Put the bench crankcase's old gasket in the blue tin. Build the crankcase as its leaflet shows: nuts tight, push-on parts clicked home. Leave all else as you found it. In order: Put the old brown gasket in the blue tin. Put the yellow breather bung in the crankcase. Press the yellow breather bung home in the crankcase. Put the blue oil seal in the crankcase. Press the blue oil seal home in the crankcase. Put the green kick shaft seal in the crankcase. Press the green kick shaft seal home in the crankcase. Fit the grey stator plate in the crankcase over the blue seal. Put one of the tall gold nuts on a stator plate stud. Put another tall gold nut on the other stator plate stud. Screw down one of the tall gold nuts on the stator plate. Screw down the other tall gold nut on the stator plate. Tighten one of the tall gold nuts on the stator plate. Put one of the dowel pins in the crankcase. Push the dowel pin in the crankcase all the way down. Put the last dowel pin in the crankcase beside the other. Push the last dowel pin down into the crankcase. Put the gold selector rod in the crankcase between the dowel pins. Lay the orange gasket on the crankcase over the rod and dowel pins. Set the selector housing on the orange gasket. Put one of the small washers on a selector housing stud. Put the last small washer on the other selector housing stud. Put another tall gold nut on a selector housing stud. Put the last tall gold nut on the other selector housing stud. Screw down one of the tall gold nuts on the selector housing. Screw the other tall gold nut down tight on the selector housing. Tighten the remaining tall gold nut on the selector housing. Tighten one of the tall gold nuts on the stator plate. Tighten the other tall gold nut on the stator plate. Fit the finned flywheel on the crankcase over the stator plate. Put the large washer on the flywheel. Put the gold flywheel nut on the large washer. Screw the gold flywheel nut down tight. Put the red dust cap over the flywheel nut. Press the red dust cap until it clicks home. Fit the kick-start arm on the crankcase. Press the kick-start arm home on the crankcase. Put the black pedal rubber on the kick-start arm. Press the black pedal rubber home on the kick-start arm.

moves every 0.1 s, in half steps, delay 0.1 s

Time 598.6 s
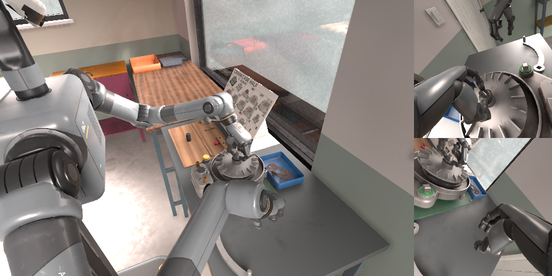C535 R531644347500600499570501572030t517524624i526570625m506570625r487540567e461598258 L521646415491599490423499564012t517474608i526436609m506456567r487458560e424616458

hold
L502500499
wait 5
Lt500499500i500502500
Lt500499500i500501500
Lt500501500i500499500
Lt500502500i500498500
Lt500503500i500497500
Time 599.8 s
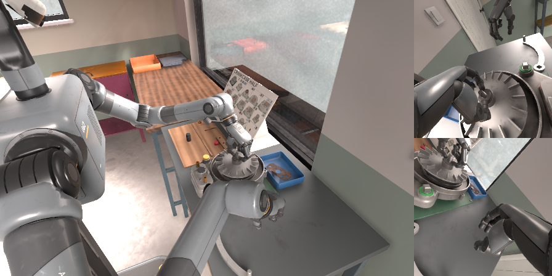C535 R531644347500600499570501572030t517524624i526570625m506570625r487540567e461598258 L521646415491599490423499564012t517475608i526435609m506456567r487458560e424616458

Lt500504500i500496500
hold
Lt500503500
Lt500501500i500499500m500500501r500500501
Lt500499500i500499500m500500504r500501503
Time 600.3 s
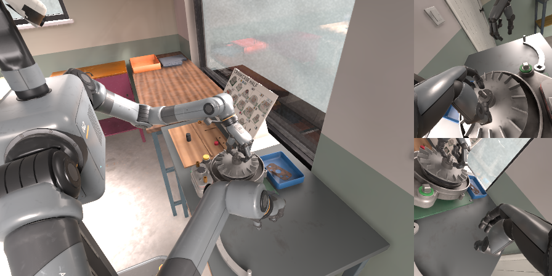C535 R532644347500600499570501572030t517524624i526570625m506570625r487540567e461598258 L522646414491599490423499564019t517479608i526431609m506456567r487458560e424616458

Lm500500506r500501505
Lm500500506r500501505
L500494500
L498486501m500500502r500500502
L498476501m500500501
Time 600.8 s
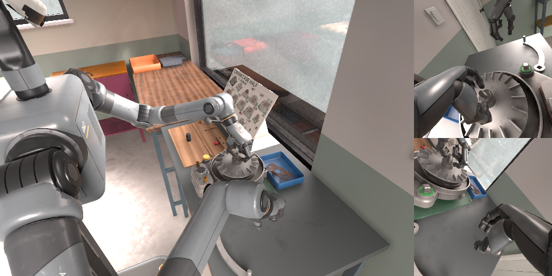C535 R532644347500600499570501572030t517524624i526570625m506570625r487540567e461598258 L522645414491599490423499564018t517478608i526430609m506456574r487460566e424616458

L500470500m500500501
L500470500
L500476500
L500484500
L500492500
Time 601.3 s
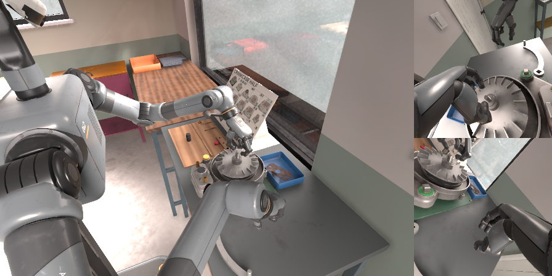C535 R532644347500600499570501572030t517524624i526570625m506570625r487540567e461598258 L522638414491599490423499564018t517478608i526430609m506456575r487460566e426614459

hold
hold
L497494507500496500500i500501500
L493490516501492502500t500499500
L489498528501486502500
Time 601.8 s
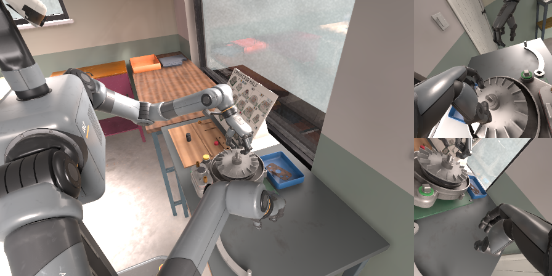C535 R532644347500600499570501572030t517524624i526570625m506570625r487540567e461598258 L521637416491599490421499561018t517478608i526431609m506456575r487460566e425614460

L483508541502480499500
L477514554502474499500
L476516564502468499500
L474518568503466501500
L474518568503466501500
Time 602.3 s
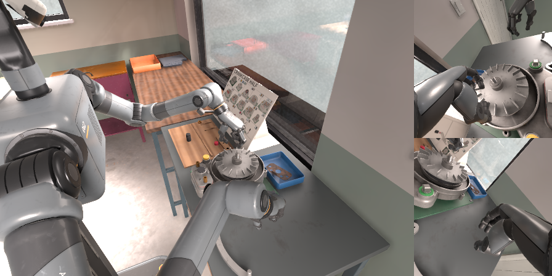C535 R532644347500600499570501572030t517524624i526570625m506570625r487540567e461598258 L515640431494599490408498538017t517477608i526431609m506456575r487460566e412618464

L474518568504466500500
L474516568504464500500
L472518569503464501500
L473518566503466501500
L473518566504464500500
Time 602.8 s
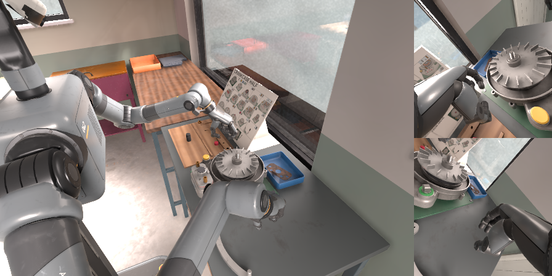C535 R532644347500600499570501572030t517524624i526570625m506570625r487540567e461598258 L508645450497600491400498505017t517477608i526431609m506456575r487460566e399620466

L474516568503464498500
L474518568503464501500
L474518568503466501500
L473518571503466501500
L471518572503464501500
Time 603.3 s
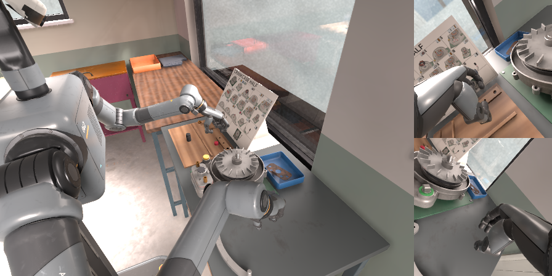C535 R532644347500600499570501572030t517524624i526570625m506570625r487540567e461598258 L500650469501600493404498472017t517477608i526431609m506456575r487460566e389622464

L472518569503464501500
L472518569503466501500
L473518571504466502500
L475518570504464502500
L474518568504464502500
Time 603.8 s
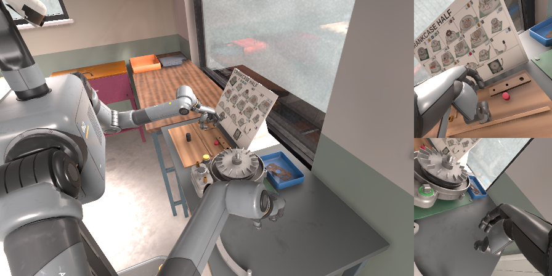C535 R532644347500600499570501572030t517524624i526570625m506570625r487540567e461598258 L493655489502600495419498441017t517477608i526431609m506456575r487460566e385624462

L473518566501464502500
L474518568501464502500
L474518568504466502500
L474516565504466502500
L474516565501464502500
